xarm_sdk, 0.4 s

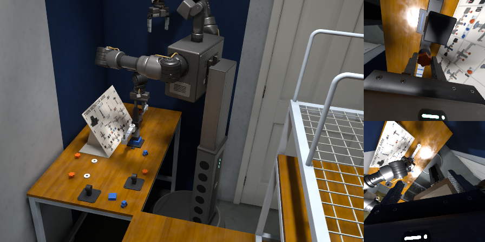R 329 -81 1481, 0 0 -100, -40 -92 0, 110. L 359 62 1004, 0 0 -100, 97 26 0, 32. Base. Camera -619 1626 2013, 35 -79 -50, -89 -44 7
right.set_servo_cartesian([329.5, -80.7, 1481.1, -179.8, 0.0, -23.7])
right.set_gripper_position(850)
left.set_servo_cartesian([358.9, 62.2, 1004.3, 180.0, -0.2, 104.8])
left.set_gripper_position(250)
base.move(0.0, 0.0, 0.0)

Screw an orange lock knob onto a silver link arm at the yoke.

right.set_servo_cartesian([329.8, -80.6, 1481.1, -179.8, 0.0, -23.7])
left.set_servo_cartesian([358.6, 61.6, 997.1, 180.1, -0.1, 83.2])
left.set_gripper_position(174)
base.move(0.2, 0.0, 0.0)
